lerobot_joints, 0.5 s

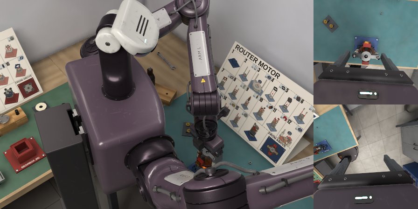R joints 4 141 -7 97 -81 50 96, 368 -492 458, 0 0 -100, 0 -100 0, 110. L joints 110 2 -116 119 -65 -1 40, 335 -8 168, 16 5 -99, 27 -96 0, 95. Torso joints 856. Base. Camera -113 -636 1269, 25 61 -75, 92 -39 0
{"right_j1.pos": 4.3, "right_j2.pos": 141.0, "right_j3.pos": -6.9, "right_j4.pos": 97.2, "right_j5.pos": -81.1, "right_j6.pos": 50.3, "right_j7.pos": 96.1, "right_grip.pos": 100, "left_j1.pos": 110.4, "left_j2.pos": 1.8, "left_j3.pos": -115.6, "left_j4.pos": 119.4, "left_j5.pos": -65.4, "left_j6.pos": -1.3, "left_j7.pos": 39.8, "left_grip.pos": 86, "t1.pos": 856.1, "forward.pos": 0.0, "left.pos": 0.0, "turn_left.pos": 0.0}

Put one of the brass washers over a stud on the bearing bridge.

{"right_j1.pos": 4.3, "right_j2.pos": 141.0, "right_j3.pos": -6.8, "right_j4.pos": 97.2, "right_j5.pos": -81.1, "right_j6.pos": 50.3, "right_j7.pos": 96.2, "right_grip.pos": 100, "left_j1.pos": 113.1, "left_j2.pos": 4.8, "left_j3.pos": -113.5, "left_j4.pos": 121.4, "left_j5.pos": -66.5, "left_j6.pos": 1.4, "left_j7.pos": 37.5, "left_grip.pos": 86, "t1.pos": 856.1, "forward.pos": 0.0, "left.pos": 0.0, "turn_left.pos": 0.0}
